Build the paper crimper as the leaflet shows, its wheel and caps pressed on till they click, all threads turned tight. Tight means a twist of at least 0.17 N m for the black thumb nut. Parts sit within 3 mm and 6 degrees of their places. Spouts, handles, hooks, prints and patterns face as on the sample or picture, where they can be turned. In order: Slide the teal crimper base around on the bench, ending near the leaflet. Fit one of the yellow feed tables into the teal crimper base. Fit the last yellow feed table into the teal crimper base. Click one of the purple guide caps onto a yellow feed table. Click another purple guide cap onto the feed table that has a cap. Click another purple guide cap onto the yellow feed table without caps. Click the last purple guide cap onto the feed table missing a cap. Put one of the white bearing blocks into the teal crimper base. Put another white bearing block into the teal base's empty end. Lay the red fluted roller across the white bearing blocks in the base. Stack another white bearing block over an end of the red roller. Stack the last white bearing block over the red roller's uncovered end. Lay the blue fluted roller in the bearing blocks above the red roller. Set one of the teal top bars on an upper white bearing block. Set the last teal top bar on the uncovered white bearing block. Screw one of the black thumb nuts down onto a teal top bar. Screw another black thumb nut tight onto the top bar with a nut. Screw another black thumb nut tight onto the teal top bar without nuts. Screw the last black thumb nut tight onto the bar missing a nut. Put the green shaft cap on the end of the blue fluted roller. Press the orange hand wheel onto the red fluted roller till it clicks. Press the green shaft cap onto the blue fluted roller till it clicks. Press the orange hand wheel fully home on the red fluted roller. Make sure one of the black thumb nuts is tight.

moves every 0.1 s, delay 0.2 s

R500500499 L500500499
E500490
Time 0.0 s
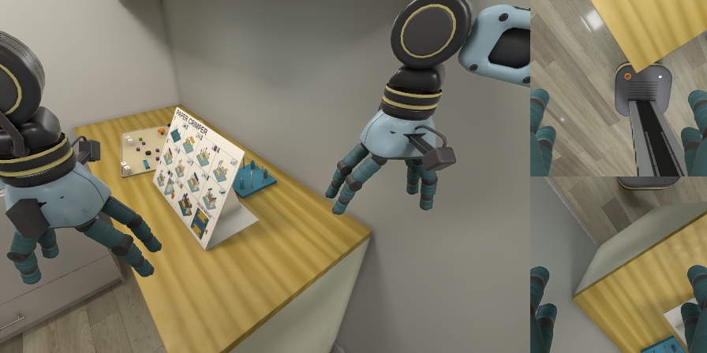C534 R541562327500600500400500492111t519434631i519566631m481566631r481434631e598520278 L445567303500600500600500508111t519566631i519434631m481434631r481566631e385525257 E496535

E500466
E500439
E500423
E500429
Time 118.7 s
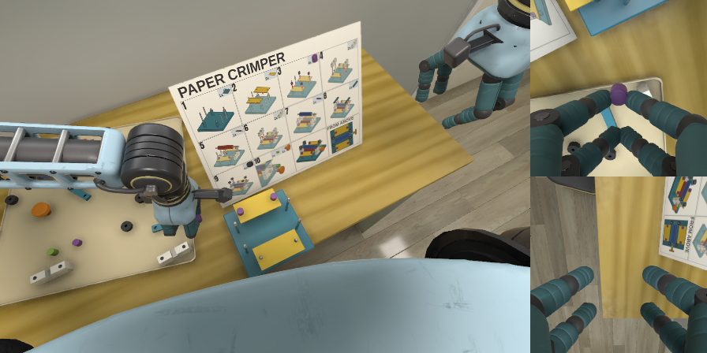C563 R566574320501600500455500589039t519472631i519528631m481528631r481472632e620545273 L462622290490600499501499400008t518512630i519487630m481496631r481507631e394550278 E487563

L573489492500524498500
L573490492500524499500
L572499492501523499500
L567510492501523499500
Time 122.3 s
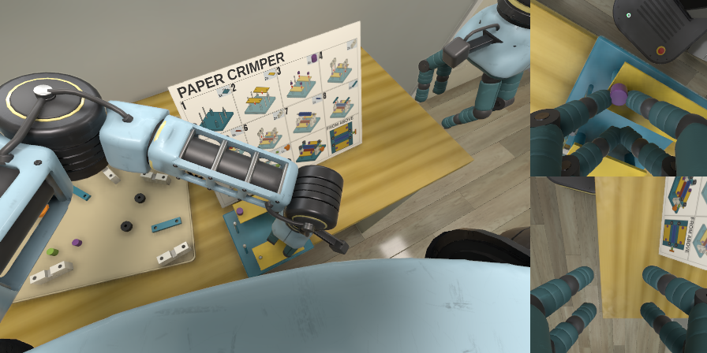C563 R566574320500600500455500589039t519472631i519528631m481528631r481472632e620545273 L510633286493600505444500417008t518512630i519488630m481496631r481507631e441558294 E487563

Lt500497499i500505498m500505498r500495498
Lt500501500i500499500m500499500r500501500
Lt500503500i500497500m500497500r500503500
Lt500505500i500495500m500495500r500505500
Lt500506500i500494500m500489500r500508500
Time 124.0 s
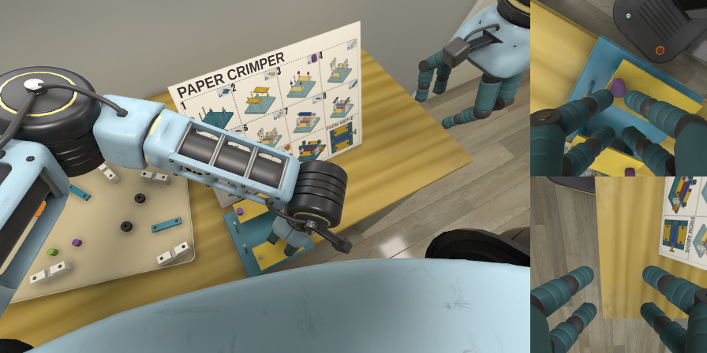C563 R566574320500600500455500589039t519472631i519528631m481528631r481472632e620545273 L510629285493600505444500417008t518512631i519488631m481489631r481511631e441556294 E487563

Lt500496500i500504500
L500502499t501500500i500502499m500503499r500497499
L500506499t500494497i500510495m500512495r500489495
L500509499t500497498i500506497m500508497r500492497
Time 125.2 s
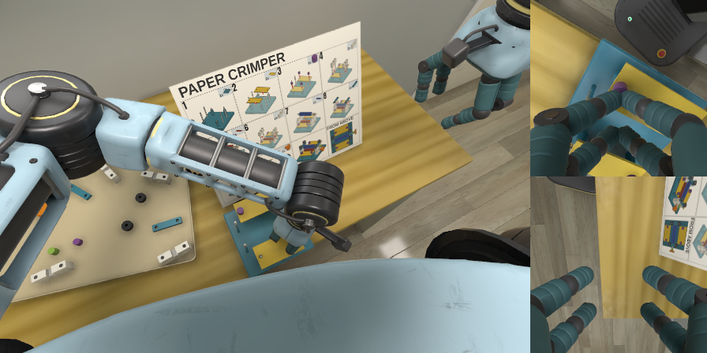C563 R566575321500600500455500589039t519472631i519528631m481528631r481472632e620545274 L511631286495600505444501417000t518508630i519496629m481495631r481506631e441557295 E487563

Lt501488495i500515493m500518490r500482490
L498513499t501487495i500516493m500519489r500481489
L498507499i500517493m500520489r500480489
L498502498t501487495i500517493
L498499498t500491496i500511495m500514492r500486492
L498495498t500500499i500499500m500501497r500499497
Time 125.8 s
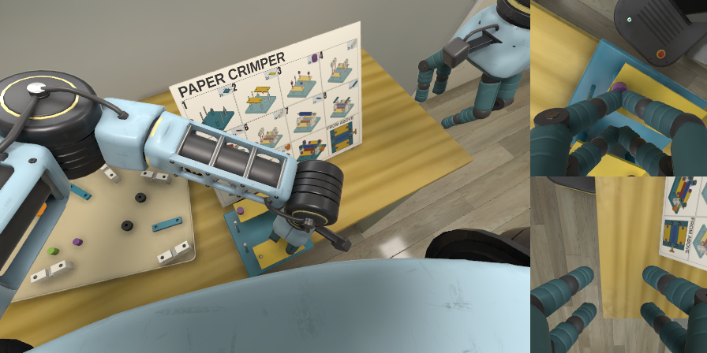C563 R566574321500600500455500589039t519472631i519528631m481528631r481472632e620545274 L511631286495600504444501417000t518508630i519496629m481495631r481505631e441557295 E487563

L497483498501498502500t500505501i500490502m500492500r500508500
L493469499501494501500t500506501i500490502m500492500r500508500
L481459502500487499500t500512501i500485501m500486501r500514501
L465458506499481499500
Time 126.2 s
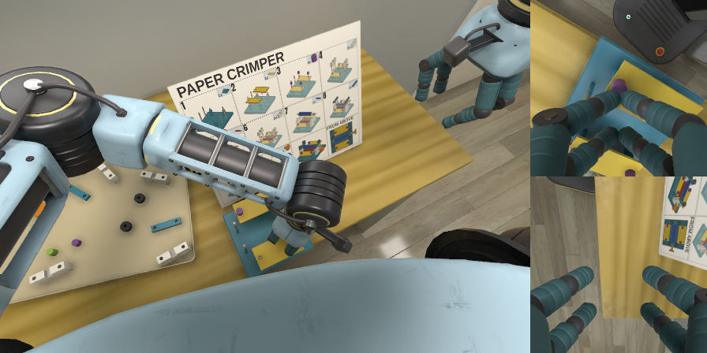C563 R566574320500600500455500589039t519472631i519528631m481528631r481472632e620545273 L510628285493600505445500417002t518510630i519492630m481491631r481509630e441556294 E487563

L449471509499476498500
L436487512499474498500r500503500
L430502512499473497500
L427509512499473498500
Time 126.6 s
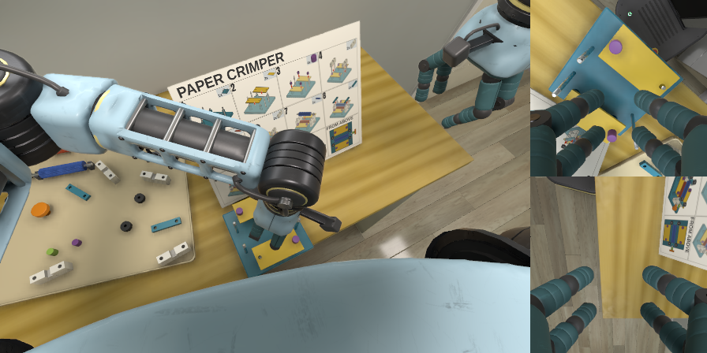C563 R566574320500600500455500589039t519472631i519528631m481528631r481472632e620545273 L502618287494600503459500409024t518520631i519480631m481480631r481520631e430551294 E487563

L426513512499472498500
L426514512499472498500
L426515512499472498500
L426515512500472498500
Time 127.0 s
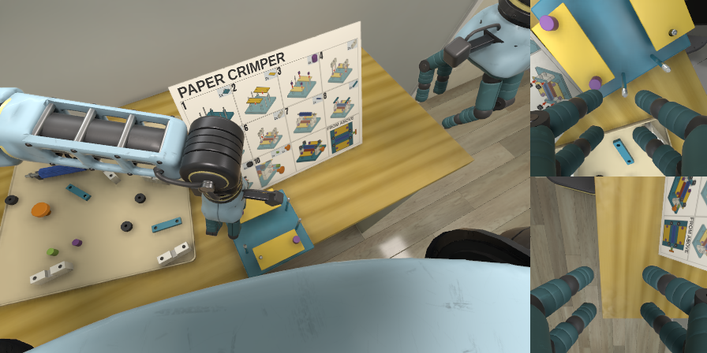C563 R566574320500600500455500589039t519472631i519528631m481528631r481472632e620545273 L478619291497600501490500401026t518521631i519479631m481479631r481521631e408551287 E487563

L426515511500472498500
L426515509501473498500
L425514505501473498500
L425514501501473498500
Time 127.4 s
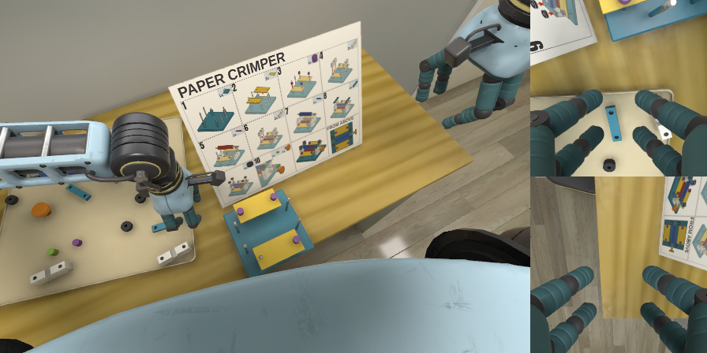C563 R566574320500600500455500589039t519472631i519528631m481528631r481472632e620545273 L456624296500600500520500402026t518521631i519479631m481479631r481521631e388552272 E487563

L425514495501472498500
L426515489502472498500
L427515485502472498500
L428514483502473498500
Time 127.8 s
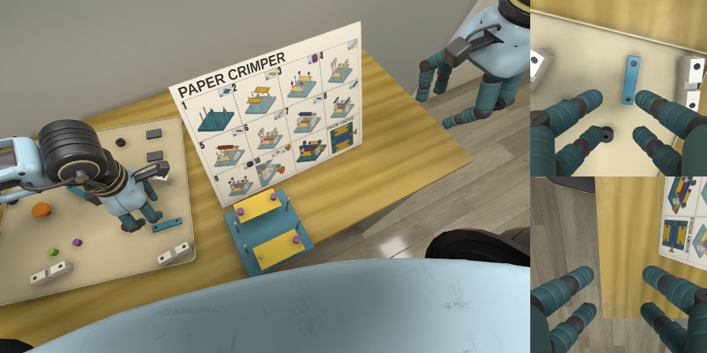C563 R566574320500600500455500589039t519472631i519528631m481528631r481472632e621545273 L433628296503600501547499412026t518521631i519479631m481479631r481521631e376552251 E487563

L428514482502473499500
L430514482502473499500
L436513483502475499500
L446511485502479499500
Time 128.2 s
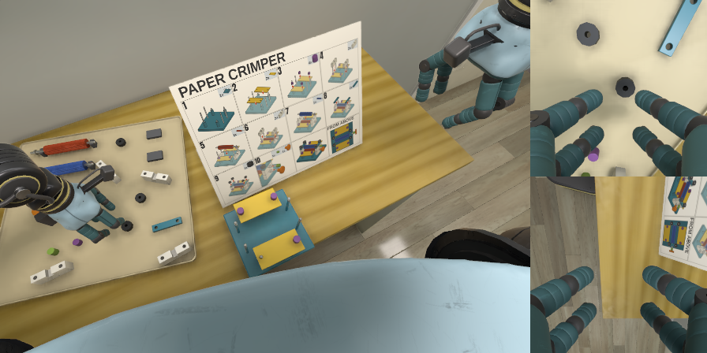C563 R566574320500600500455500589039t519472631i519528631m481528631r481472632e621545273 L411633292505600504571499429026t518521631i519479631m481479631r481521631e371552230 E487563

L462507490501486500500
L478504494
L490501497
hold
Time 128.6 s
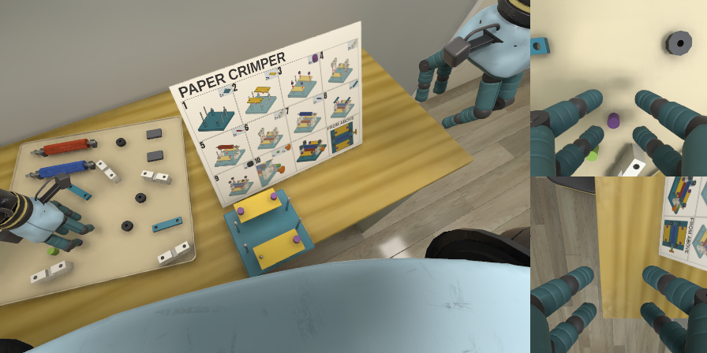C563 R566574321500600500455500589039t519472631i519528631m481528631r481472632e621545274 L395636288505600507584499446026t518521631i519479631m481479631r481521631e372551217 E487563

hold
hold
hold
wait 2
L502500500
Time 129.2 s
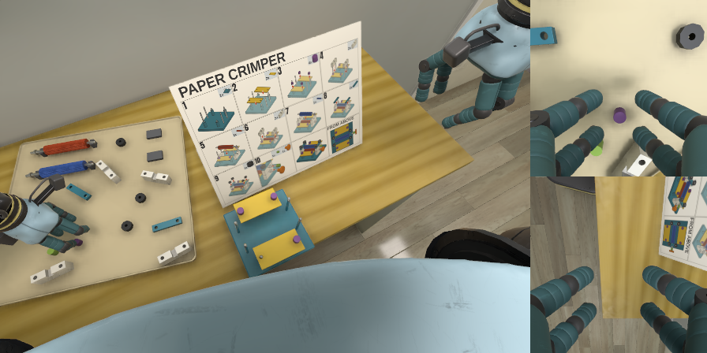C563 R566574321500600500455500589039t519472631i519528631m481528631r481472632e621545273 L393637287505600507585500447026t518521631i519479631m481479631r481521631e372551216 E487563

hold
hold
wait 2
L501506498
L501512498500499500500
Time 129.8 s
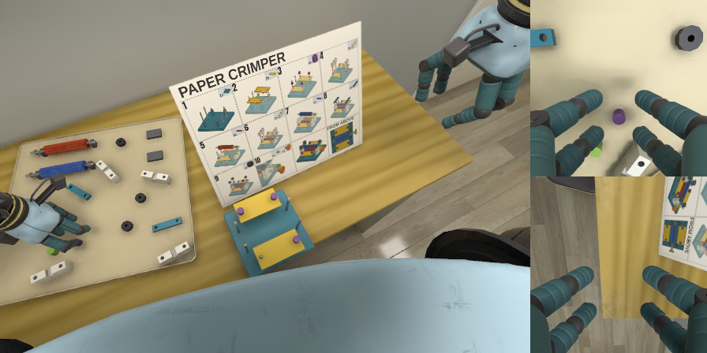C563 R566574321500600500455500589039t519472631i519528631m481528631r481472632e621545273 L394637287505600507585500447026t518521631i519479631m481479631r481521631e372551216 E487563

L501520498
L500523499
L500520499
L500513499t500495500i500504500m500506500r500495500
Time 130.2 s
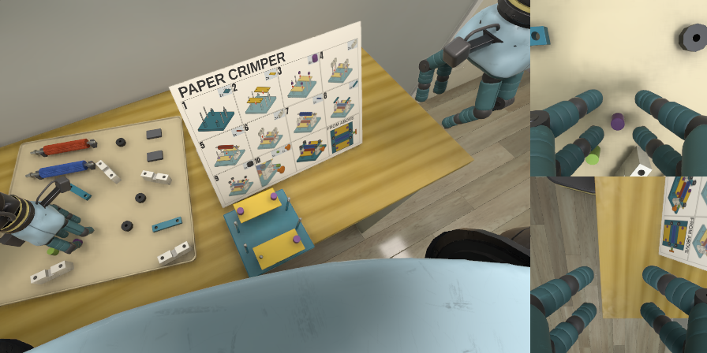C563 R566574321500600500455500589039t519472631i519528631m481528631r481472632e621545273 L394641287505600507585500448026t518521631i519479631m481479631r481521631e372552217 E487563

L500507499
L500504499t500495500i500504500m500506500r500495500
Lt500495500i500504501m500506500r500495500
Lt500495500i500504501m500506500r500495500
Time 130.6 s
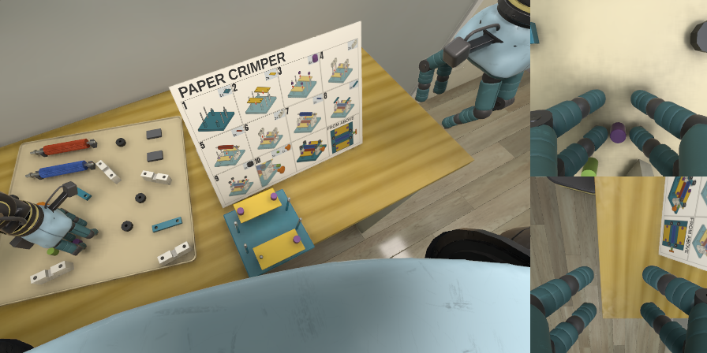C563 R566574321500600500455500589039t519472631i519528631m481528631r481472632e621545273 L394645287505600507585500448019t518517631i519482631m481483631r481517631e372553220 E487563

Lt500495500i500505500m500506500r500495500
Lt500495500i500506500m500502499r500499500
Lt500495500i500506500
Lt500495500i500506500r500500499
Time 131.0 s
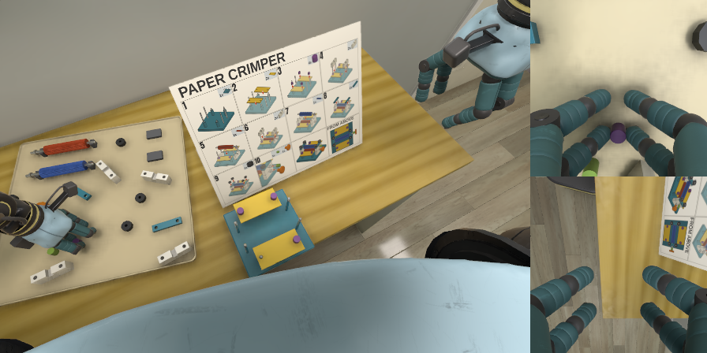C563 R566574321500600500455500589039t519472631i519528631m481528631r481472632e620545273 L394645287504600507585500448010t518512631i519486632m481485632r481514632e372553220 E487563

L502499499t500495500i500506500
L504487499500502499500t500499499i500503499m500504499r500496499
L510474500500504500500t500496497i500508495m500510496r500489496
L526467503501511500500i500508495
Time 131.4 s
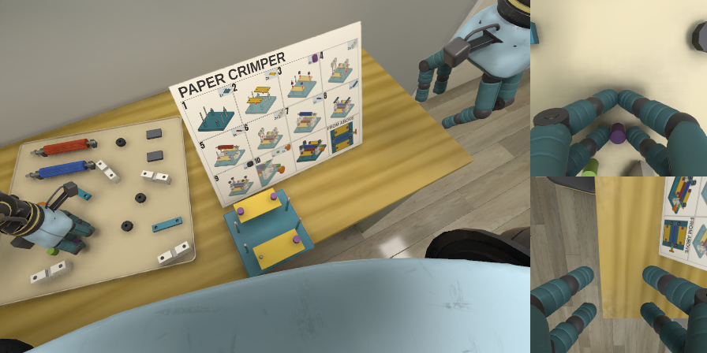C563 R566574321500600500455500589039t519472631i519528631m481528631r481472632e621545273 L394645287504600507585500448000t518506632i519492632m481485631r481514631e372553220 E487563

L543468506500518500500t500498499i500503498m500506498r500494498
L557474509500524500500
L565479511500527500500e498501540
L568483511500527500500e501501549
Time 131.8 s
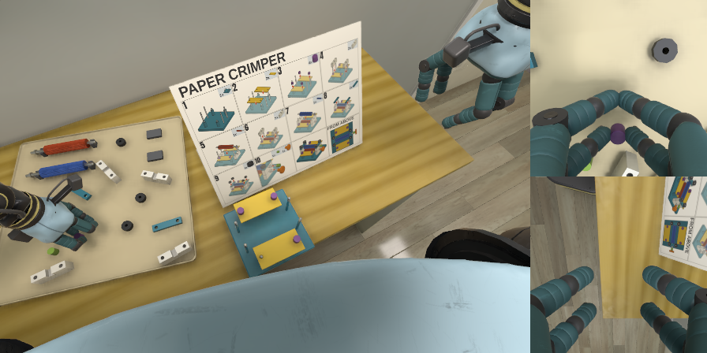C563 R566574321500600500455500589039t519472631i519528631m481528631r481472632e621545274 L400637288505600507580500440000t518506630i519493630m481486631r481513631e372552219 E487563

L569485511500527500500e503499555
L569486510500527499500e508500559
L569486509500528499500e513498563
L569486506500528499500e518499563
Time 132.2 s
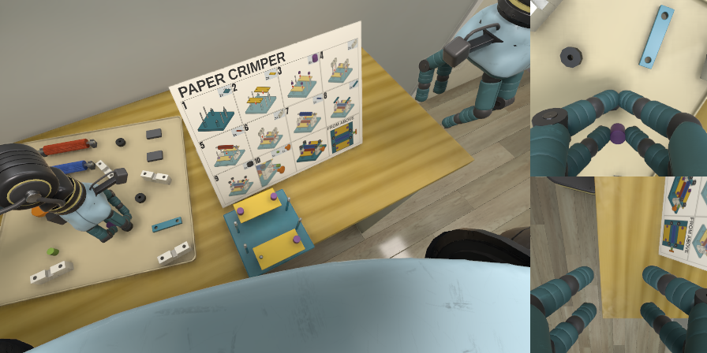C563 R566574321500600500455500589039t519472631i519528631m481528631r481472632e620545273 L423631292506600505557500418000t518506630i519493630m481486631r481513631e372552232 E487563

L570485501500528499500
L569485494500528499500
L569485487500528499500
L567486479500527499500
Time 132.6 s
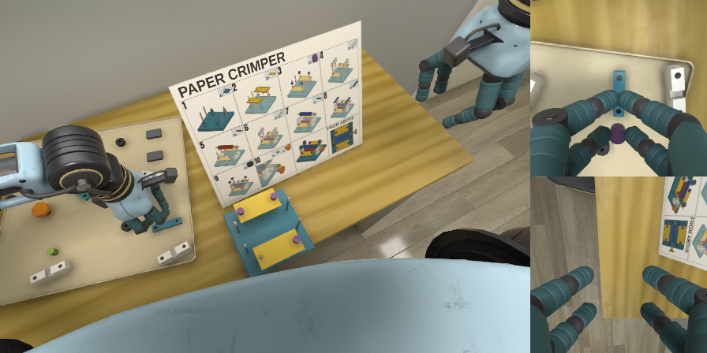C563 R566574320501600500455500589039t519472631i519528631m481528631r481472632e620545273 L444626295508600503530500405000t518506630i519493630m481486631r481513631e376552252 E487563

L565486473500527499500
L563486470500527499500
L562486468500528499500
L562486467500528499500e556498545
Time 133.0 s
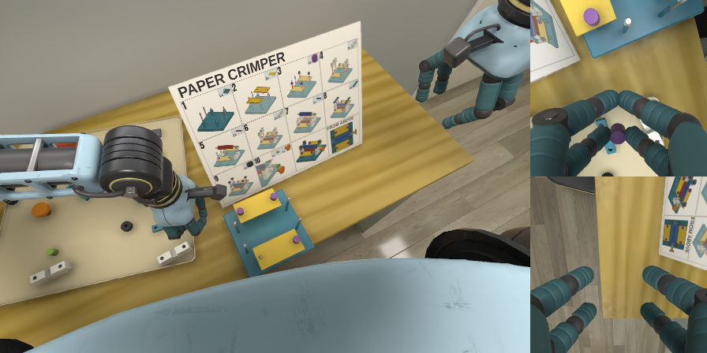C563 R566574320500600500455500589039t519472631i519528631m481528631r481472632e620545273 L465622289508600500502500400000t518506630i519493630m481486631r481513631e386552269 E487563

L562488467500528499500e562497542
L561495467500527499500e565500537
L558505468500527499500e566506530
L545519475500525499500e553513520
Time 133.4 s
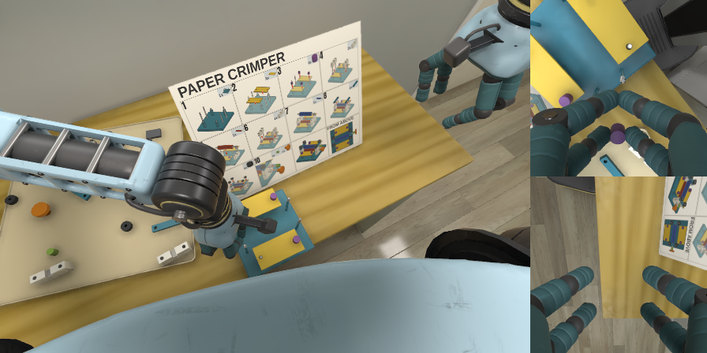C563 R566574320500600500455500589039t519472631i519528631m481528631r481472632e620545273 L485618279508600498472500404000t518506630i519493630m481486631r481513631e403552284 E487563

L530529483500522499500e538517511
L515527491500515499500
L506519495
hold
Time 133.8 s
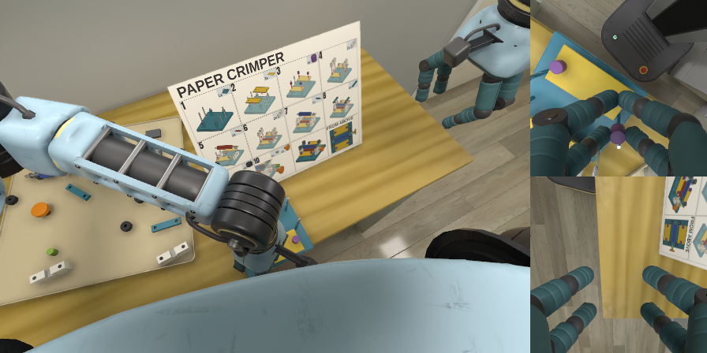C563 R566574320500600500455500589039t519472631i519528631m481528631r481472632e620545273 L498623272507600496448500415000t518506630i519493630m481486631r481513631e420554292 E487563

hold
hold
hold
hold
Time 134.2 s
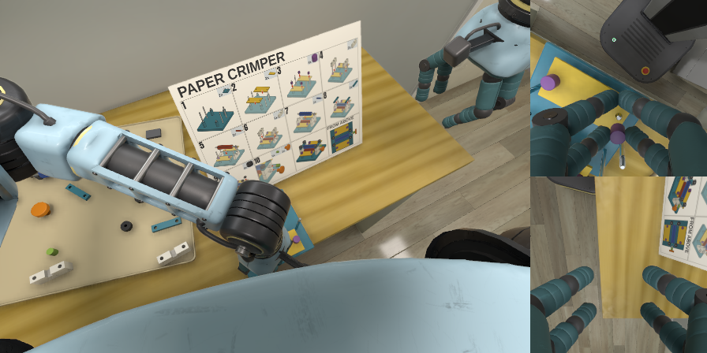C563 R566574320500600500455500589039t519472631i519528631m481528631r481472632e620545273 L499627271507600495444500417000t518506630i519493630m481486631r481513631e423557292 E487563

hold
hold
hold
L498500499
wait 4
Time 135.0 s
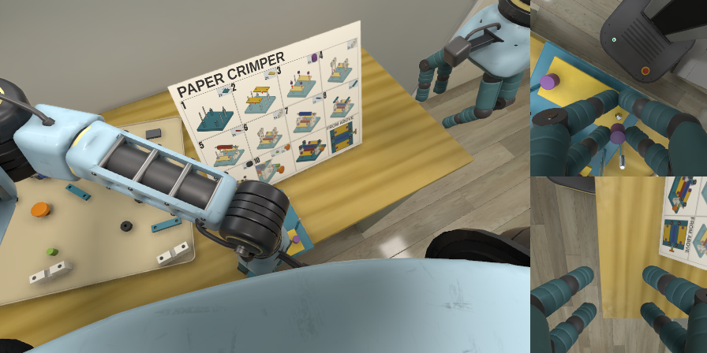C563 R566574320500600500455500589039t519472631i519528631m481528631r481472632e620545273 L499627272507600495444500417000t518506630i519493630m481486631r481513631e423557292 E487563

L500501497
L501504496
L501507496
L500510497
L500510499
